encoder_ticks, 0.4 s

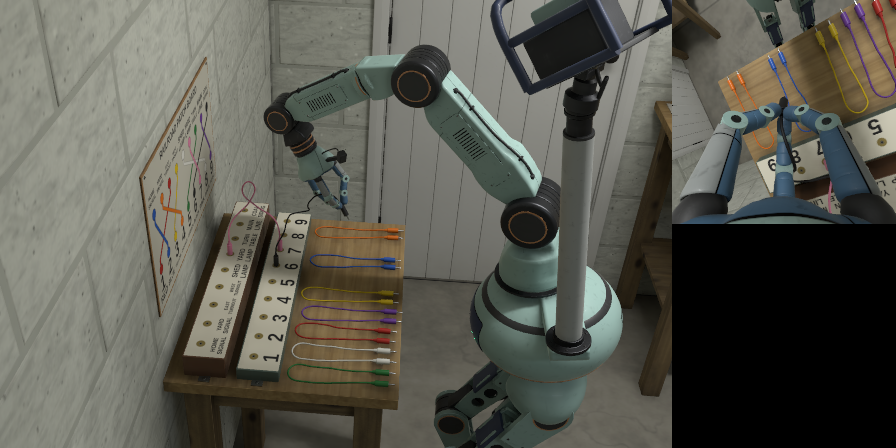R joints 17 32 83 -2 88 -50, 401 -143 167, -51 9 -86, 74 56 -38, 2, tips 0 -13 148, 6 4 146, -6 4 146. Torso joints 275. Base. Camera 269 1469 1239, 7 -82 -57, -100 -9 2
2244,2409,2994,2028,3052,1480,2,0,-13,148,6,4,146,-6,4,146,275,0,0,2048

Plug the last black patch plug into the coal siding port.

2267,2513,2745,2045,3061,1051,0,0,-1,142,3,-1,143,-5,1,144,275,0,0,2048
